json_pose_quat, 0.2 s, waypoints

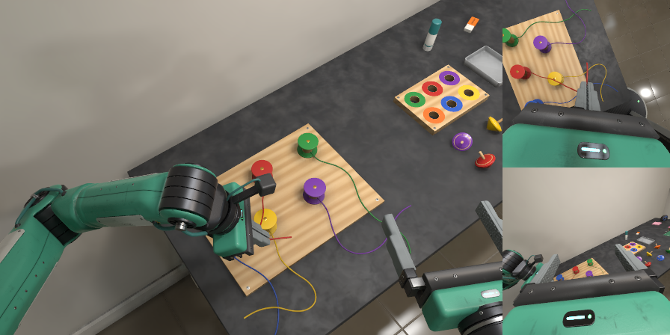R 497 -264 1221, 86 49 -13, 48 -87 -5, 110. L 499 -32 991, 23 -41 -88, -91 -41 -5, 1. Camera 203 -159 1712, 50 23 -84, 35 -94 -5
{"right": {"position": [0.497, -0.264, 1.221], "rotation": [0.182, -0.731, -0.174, -0.634], "gripper": 0.110}, "left": {"position": [0.499, -0.032, 0.991], "rotation": [0.113, 0.812, -0.531, 0.216], "gripper": 0.001}}

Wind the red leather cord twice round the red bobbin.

{"right": {"position": [0.496, -0.264, 1.221], "rotation": [0.181, -0.731, -0.174, -0.635]}, "left": {"position": [0.490, 0.087, 0.995], "rotation": [0.101, 0.862, -0.411, 0.279], "gripper": 0.000}}
